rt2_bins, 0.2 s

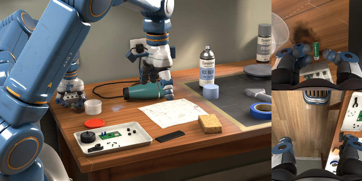R 447 20 295, 0 0 -100, 0 100 0, 115, tips 0 -72 116, 15 70 117, -15 70 117. L 329 663 19, -1 0 -100, -97 24 1, 24, tips 0 24 107, 15 -22 109, -15 -22 109. Camera 5 -1050 712, 31 88 -35, 94 -34 -3

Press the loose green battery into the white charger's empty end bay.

0 128 128 128 128 128 128 0 128 128 128 128 128 128 128 128 128 128 127 126 128 128 128 202 128 128 128 128 128 128 128 128 128
